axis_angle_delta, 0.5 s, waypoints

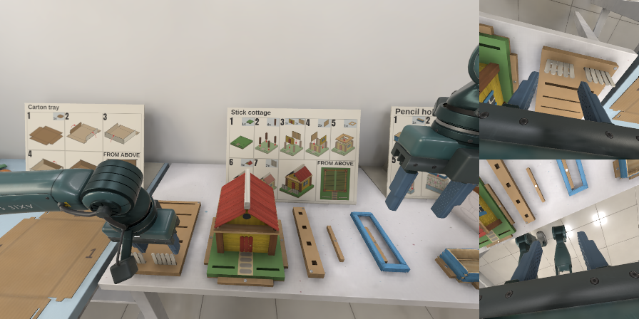R 397 -202 238, 0 0 -100, -2 -100 0, 55. L 332 242 81, 22 4 -97, -17 99 0, 60. Base. Camera 117 19 463, 83 18 -53, 22 -98 0

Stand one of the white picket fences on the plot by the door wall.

left position: 0.0 0.0 -3.6; rotation: 0.10 0.10 0.99 0.1
base: 0.0 0.0 0.0
